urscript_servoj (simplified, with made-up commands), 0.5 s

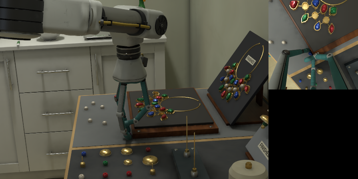R joints 98 43 -106 96 -89 77 -71, 534 -151 12, 0 0 -100, 56 -83 0, 35, tips 0 -22 199, -24 -14 172, -19 11 199. Torso joints 292. Base. Camera 569 -1212 489, -2 95 -32, 100 1 -4
servoj([1.7132, 0.7502, -1.8428, 1.6773, -1.5598, 1.3379, -1.2449])
rq_move(203)
set_thumb([0.000, -0.022, 0.199])
set_index([-0.024, -0.014, 0.172])
set_middle([-0.019, 0.011, 0.199])
set_torso([0.292])
set_base([0.000, 0.000, 0.0000])

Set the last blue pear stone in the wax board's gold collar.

servoj([1.7122, 0.7494, -1.8427, 1.6775, -1.5610, 1.3365, -1.2437])
rq_move(206)
set_thumb([0.000, -0.019, 0.200])
set_index([-0.027, -0.016, 0.165])
set_middle([-0.016, 0.009, 0.200])
